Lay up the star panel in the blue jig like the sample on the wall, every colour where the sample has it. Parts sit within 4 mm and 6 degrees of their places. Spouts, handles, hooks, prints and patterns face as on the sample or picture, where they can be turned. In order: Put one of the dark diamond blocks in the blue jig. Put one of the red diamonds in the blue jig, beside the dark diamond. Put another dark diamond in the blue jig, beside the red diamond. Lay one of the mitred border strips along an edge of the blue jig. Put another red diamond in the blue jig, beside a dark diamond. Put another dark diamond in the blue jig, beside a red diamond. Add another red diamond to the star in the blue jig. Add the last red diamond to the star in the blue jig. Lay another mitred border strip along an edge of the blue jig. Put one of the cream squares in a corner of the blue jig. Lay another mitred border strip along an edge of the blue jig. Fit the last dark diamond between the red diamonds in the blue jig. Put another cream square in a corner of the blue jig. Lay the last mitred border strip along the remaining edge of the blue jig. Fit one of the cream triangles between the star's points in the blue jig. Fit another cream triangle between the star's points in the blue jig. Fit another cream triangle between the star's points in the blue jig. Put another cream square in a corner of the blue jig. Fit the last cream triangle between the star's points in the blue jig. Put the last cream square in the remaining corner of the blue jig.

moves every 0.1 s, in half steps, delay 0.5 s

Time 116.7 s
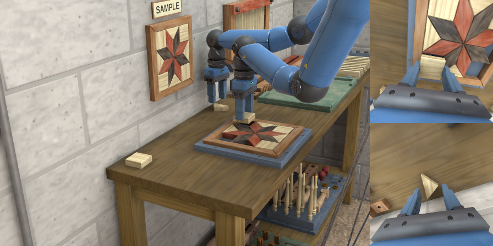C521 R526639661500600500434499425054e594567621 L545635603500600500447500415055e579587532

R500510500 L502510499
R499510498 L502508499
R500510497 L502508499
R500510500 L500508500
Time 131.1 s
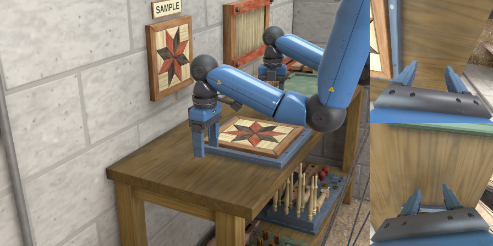C521 R574633636500600500596500472054e639596595 L511634534500600500448500415070e580596502

done
